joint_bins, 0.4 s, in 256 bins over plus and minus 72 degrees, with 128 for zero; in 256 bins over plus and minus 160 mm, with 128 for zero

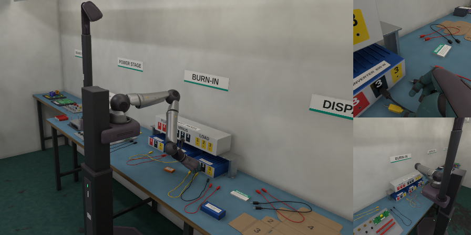R joints 12 88 -39 111 -16 -67 96, 412 -307 64, 53 22 -82, 38 -93 -1, 16, tips 15 25 124, 15 68 126, 7 43 74, -10 40 66, -22 39 60. Torso joints 854. Base. Camera -786 -1359 887, 66 69 -29, 73 -68 5

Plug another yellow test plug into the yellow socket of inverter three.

128 129 129 126 129 128 127 41 128 128 128 128 128 128 128 128 128 128 128 128 128 128 128 128 128 128 128
